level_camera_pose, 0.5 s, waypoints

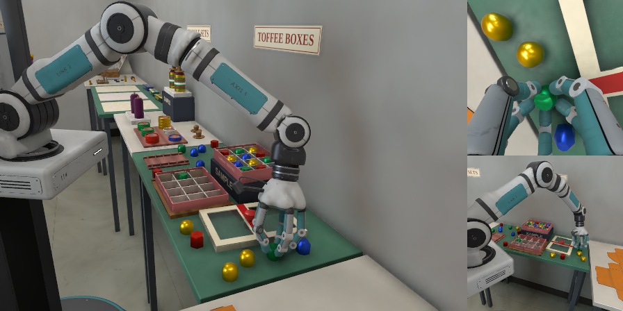R 103 443 638, -11 95 -28, 83 25 50, 29, tips 0 -23 147, 22 -7 147, 13 19 147, -13 18 147, -21 -7 147. Base. Camera 473, 1 34 94, 100 -3 0
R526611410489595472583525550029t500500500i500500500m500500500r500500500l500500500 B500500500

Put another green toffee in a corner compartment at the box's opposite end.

R526611410489595472583525550013t500504497i492503495m495493495r505494495l508502495
